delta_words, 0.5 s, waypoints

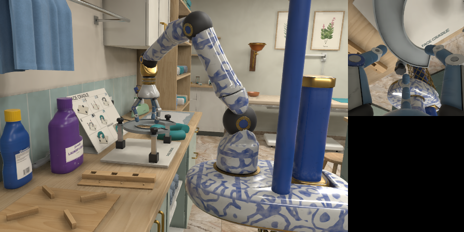R -103 260 1213, 1 100 0, 97 -1 23, 83, tips 0 -50 147, 43 25 147, -43 25 147. Base. Camera 452, 0 20 98, 100 -2 0

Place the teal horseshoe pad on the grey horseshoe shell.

R left 8 up 1 away 18 ccw 11 open 2t500500500i501500500m500500500
